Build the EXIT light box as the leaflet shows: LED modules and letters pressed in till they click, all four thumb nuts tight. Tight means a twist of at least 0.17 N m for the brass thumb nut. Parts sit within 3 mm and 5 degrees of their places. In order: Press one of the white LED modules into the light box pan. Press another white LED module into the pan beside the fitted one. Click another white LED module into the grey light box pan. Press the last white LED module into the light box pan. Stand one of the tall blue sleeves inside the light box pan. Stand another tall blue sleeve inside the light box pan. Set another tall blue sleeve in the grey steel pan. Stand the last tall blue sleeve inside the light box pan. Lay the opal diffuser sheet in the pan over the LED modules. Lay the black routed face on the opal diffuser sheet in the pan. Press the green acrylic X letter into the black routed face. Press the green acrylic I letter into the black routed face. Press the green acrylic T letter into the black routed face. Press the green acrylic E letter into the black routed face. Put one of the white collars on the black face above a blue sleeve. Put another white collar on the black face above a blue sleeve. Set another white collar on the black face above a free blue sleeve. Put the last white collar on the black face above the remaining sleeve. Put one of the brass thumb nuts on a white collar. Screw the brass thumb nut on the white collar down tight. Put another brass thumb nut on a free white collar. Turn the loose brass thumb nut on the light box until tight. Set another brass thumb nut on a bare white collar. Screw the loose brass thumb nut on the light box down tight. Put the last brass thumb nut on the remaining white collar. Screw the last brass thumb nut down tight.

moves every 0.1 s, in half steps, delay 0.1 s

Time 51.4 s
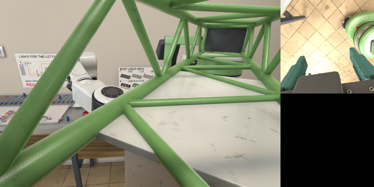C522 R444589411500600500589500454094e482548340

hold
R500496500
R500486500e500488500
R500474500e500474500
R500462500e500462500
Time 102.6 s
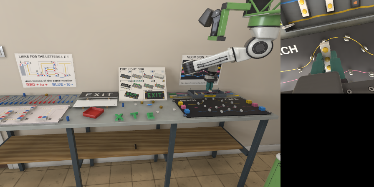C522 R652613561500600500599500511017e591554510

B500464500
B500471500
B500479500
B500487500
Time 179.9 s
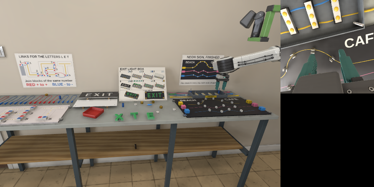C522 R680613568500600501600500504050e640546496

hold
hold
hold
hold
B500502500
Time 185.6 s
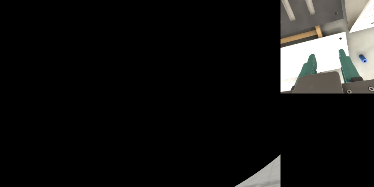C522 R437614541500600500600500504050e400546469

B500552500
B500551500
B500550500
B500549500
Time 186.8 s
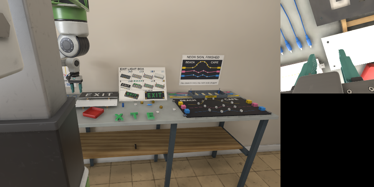C522 R374614534500600500600500504050e337546463

B500535500
B500533500
B500532500
B500530500
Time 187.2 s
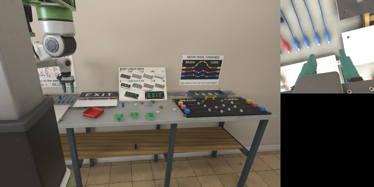C522 R361614533500600500600500504050e321546461

B500527500
B500525500
B500524500
B500522500
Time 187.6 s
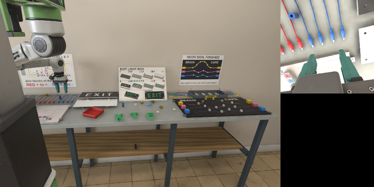C522 R347614532500600500600500504050e309546460

B500519500
B500517500
B500515500
B500513500
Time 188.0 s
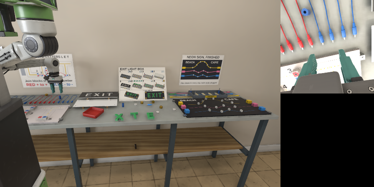C522 R338614531500600500600500504050e300546459

B500511500
B500509500
B500506500
B500504500
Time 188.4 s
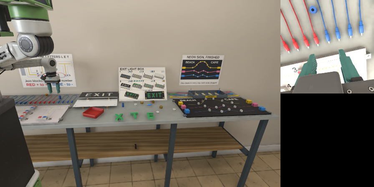C522 R334614530500600500600500504050e295546458

hold
hold
hold
R499500512
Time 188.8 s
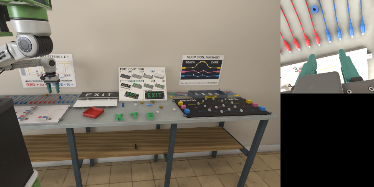C522 R333614530500600500600500504050e294546458

R494500528
R492502551
R489504569
R488504581
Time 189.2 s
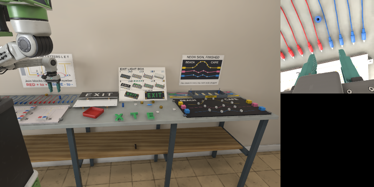C522 R332614538500600500600500504050e295546463

R490502579e526494563
R491502560e519490549
R493502540
R496500519
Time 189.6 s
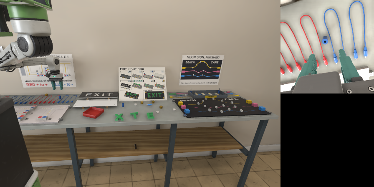C522 R330615553500600500600500504050e300545476

hold
hold
hold
R500510500500500500478
R500524500
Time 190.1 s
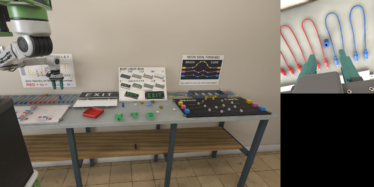C522 R329615554500600500600500504050e301545477

R499544502
R498556503
R499556502
R500550500
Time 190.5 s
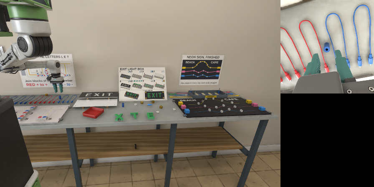C522 R329623555500600500600500504030e303549478

R500534500
R500520500
hold
R500502500
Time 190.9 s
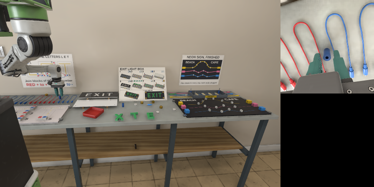C522 R329631555500600500600500504028e305553478

hold
R500500500500500500472
hold
hold
hold
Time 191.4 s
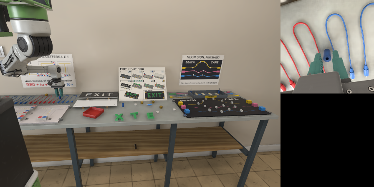C522 R329632555500600500600500504020e305554478

hold
hold
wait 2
R500488500e494488501
R500472500e492480501
